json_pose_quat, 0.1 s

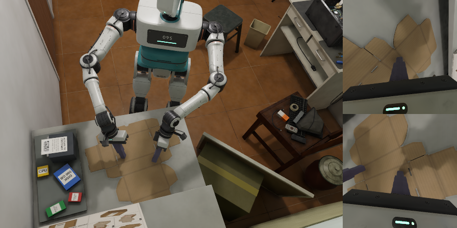R 685 -152 859, 27 33 -90, -6 -93 -36, 0. L 694 8 876, 45 -19 -87, 88 -6 47, 0. Base. Camera 1146 -33 2144, -49 7 -87, -7 99 12
{"right": {"position": [0.685, -0.152, 0.859], "rotation": [0.178, -0.974, 0.052, -0.131], "gripper": 0.000}, "left": {"position": [0.694, 0.008, 0.876], "rotation": [0.230, 0.721, 0.644, 0.109], "gripper": 0.000}, "base": [0.000, 0.000, 0.000]}

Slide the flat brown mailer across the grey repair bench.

{"right": {"position": [0.685, -0.152, 0.856], "rotation": [0.178, -0.974, 0.053, -0.132]}, "left": {"position": [0.716, 0.022, 0.867], "rotation": [0.230, 0.718, 0.646, 0.114]}}
